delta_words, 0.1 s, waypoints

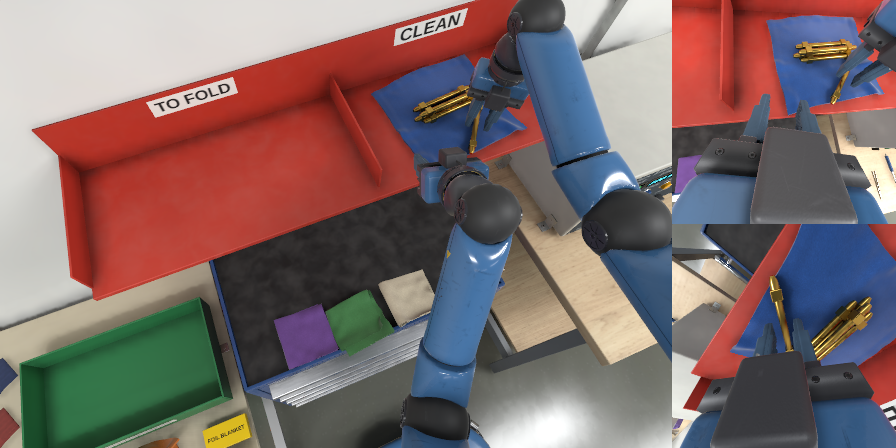R 269 625 533, -7 100 2, -95 -7 29, 26. L 155 584 407, -11 61 78, 99 0 13, 38. Base. Camera 991, -2 90 44, 100 2 0

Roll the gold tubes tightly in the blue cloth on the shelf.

R down 8 near 1 tipnear 1 L right 0 tipaway 0 B500500500
